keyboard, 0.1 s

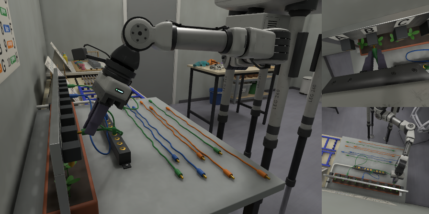R -149 197 413, -45 87 -21, -44 -1 90, 13. Base. Camera 370, 1 33 94, 100 -3 0

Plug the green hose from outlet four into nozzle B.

> a2 s1 x12
